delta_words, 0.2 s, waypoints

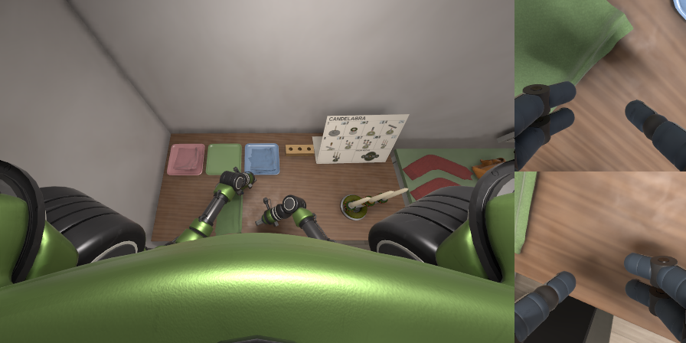R 40 951 117, -20 98 0, 88 18 43, 38, tips 0 -28 146, 12 27 146, -12 27 147. L -61 946 275, -7 100 -2, 81 7 59, 39, tips 0 28 145, 12 -27 146, -12 -27 146. Base. Head 0 69. Camera 1051, 0 93 36, 100 0 0

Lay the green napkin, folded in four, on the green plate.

R left 19 down 1 away 14 tipaway 2 ccw 9 tipright 1 close 1t500500500i500500500m500500500 L left 34 down 4 near 14 tipaway 1 ccw 9 tipright 2 open 1t500500500i500500500m500500500 B500500500
